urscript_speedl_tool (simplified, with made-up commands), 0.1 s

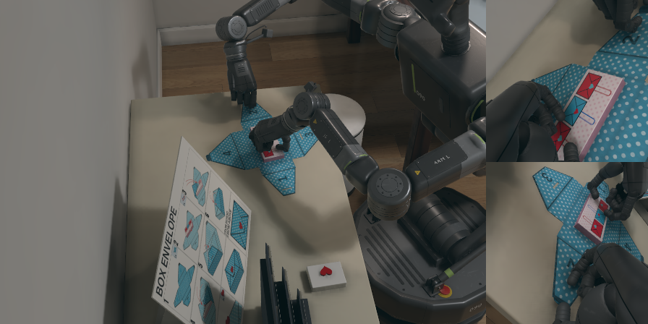R -30 1351 1498, -1 100 5, 27 5 -96, 13, tips 17 27 107, 17 66 108, 6 44 74, -10 40 66, -22 39 60. L 28 1341 1295, -3 100 1, 97 3 -24, 17, tips 17 -24 106, 17 -70 107, 6 -43 75, -10 -40 66, -21 -39 60. Camera 1352, -2 73 68, 100 3 0

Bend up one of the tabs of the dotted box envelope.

right: speedl(in_tool([0.003, 0.020, 0.004, 0.06, 0.03, 0.01]), a=5)
right: rq_move(229)
right: set_thumb([0.000, 0.000, 0.000])
right: set_index([0.000, 0.000, 0.000])
right: set_middle([0.000, 0.000, 0.000])
right: set_ring([0.000, 0.000, 0.000])
right: set_little([0.000, 0.000, 0.000])
left: speedl(in_tool([0.001, 0.000, 0.000, 0.00, 0.00, 0.00]), a=5)
left: rq_move(208)
left: set_thumb([0.000, 0.000, 0.000])
left: set_index([0.000, 0.000, 0.000])
left: set_middle([0.000, 0.000, 0.000])
left: set_ring([0.000, 0.000, 0.000])
left: set_little([0.000, 0.000, 0.000])
